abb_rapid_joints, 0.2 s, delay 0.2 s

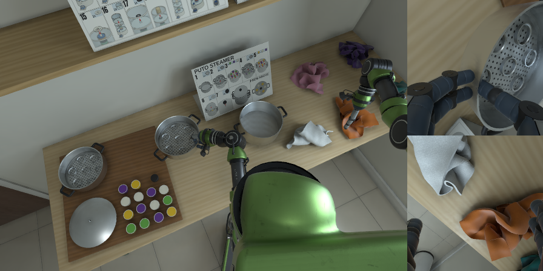R joints -4 58 21 3 -115 4, 695 -172 181, 7 0 -100, 100 0 7, 126, tips 0 -75 146, 12 74 147, -12 74 147. L joints 14 -8 103 -66 -69 -103, 432 472 127, 9 49 -87, 15 86 49, 1, tips 0 8 143, 12 -9 144, -12 -9 145. Torso joints 733. Base. Camera 13 306 1131, 41 13 -90, 21 -98 -5
T_ROB_R: MoveAbsJ [-4.0,58.4,21.0,2.9,-115.1,4.3], vmax, fine, tool0;
T_ROB_R: g_MoveTo 126.1;
T_ROB_R: Set_thumb [0.0,-74.9,145.6];
T_ROB_R: Set_index [11.5,73.6,146.7];
T_ROB_R: Set_middle [-11.5,73.6,146.7];
T_ROB_L: MoveAbsJ [14.4,-8.1,102.7,-66.0,-68.8,-103.5], vmax, fine, tool0;
T_ROB_L: g_MoveTo 0.7;
T_ROB_L: Set_thumb [0.0,8.5,142.6];
T_ROB_L: Set_index [11.5,-9.2,144.5];
T_ROB_L: Set_middle [-11.5,-9.3,144.5];
Set_torso [733.0];
Set_base [0.0,0.0,0.0];

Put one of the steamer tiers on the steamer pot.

T_ROB_R: MoveAbsJ [-4.0,58.3,21.1,2.9,-115.2,4.2], vmax, fine, tool0;
T_ROB_L: MoveAbsJ [-3.4,-9.0,111.4,-66.5,-78.6,-107.6], vmax, fine, tool0;
T_ROB_L: g_MoveTo 0.0;
T_ROB_L: Set_thumb [0.0,-12.6,129.4];
T_ROB_L: Set_index [11.5,7.8,135.8];
T_ROB_L: Set_middle [-11.5,8.6,135.6];
Set_base [0.1,-0.1,0.0];
